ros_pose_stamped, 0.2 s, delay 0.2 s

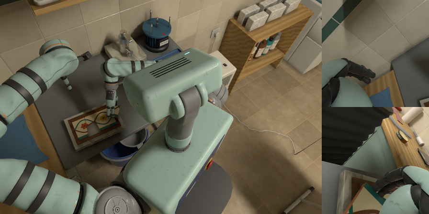R 392 -106 71, -2 1 -100, -49 87 2, 51, tips 13 7 105, 18 71 106, 3 71 105. L 439 43 399, 0 0 -100, -100 0 0, 81, tips 13 10 103, 18 -89 104, 3 -90 105. Base. Camera -90 246 1016, 29 -45 -84, -80 -60 5
right_pose: {position: {x: 0.3915, y: -0.1059, z: 0.0711}, orientation: {x: 0.253, y: -0.967, z: -0.007, w: 0.007}}
right_gripper: {position: 0.0512}
right_thumb: {thumb_x: 0.0131, thumb_y: 0.0069, thumb_z: 0.1046}
right_index: {index_x: 0.0179, index_y: 0.0705, index_z: 0.1056}
right_middle: {middle_x: 0.0034, middle_y: 0.0708, middle_z: 0.1050}
left_pose: {position: {x: 0.4387, y: 0.0426, z: 0.3987}, orientation: {x: -0.708, y: 0.707, z: 0.001, w: 0.000}}
left_gripper: {position: 0.0806}
left_thumb: {thumb_x: 0.0127, thumb_y: 0.0103, thumb_z: 0.1033}
left_index: {index_x: 0.0178, index_y: -0.0890, index_z: 0.1043}
left_middle: {middle_x: 0.0034, middle_y: -0.0895, middle_z: 0.1052}
base: {forward: 0.0000, left: 0.0000, turn_left: 0.000}

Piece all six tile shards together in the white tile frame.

right_pose: {position: {x: 0.4022, y: 0.0013, z: 0.0681}, orientation: {x: 0.503, y: -0.864, z: -0.004, w: 0.007}}
right_gripper: {position: 0.0362}
right_thumb: {thumb_x: 0.0130, thumb_y: 0.0203, thumb_z: 0.1038}
right_index: {index_x: 0.0177, index_y: 0.0616, index_z: 0.1051}
right_middle: {middle_x: 0.0034, middle_y: 0.0654, middle_z: 0.1042}
left_pose: {position: {x: 0.4384, y: 0.0441, z: 0.3987}, orientation: {x: -0.707, y: 0.707, z: 0.000, w: -0.001}}
base: {forward: -0.0001, left: 0.0000, turn_left: 0.000}
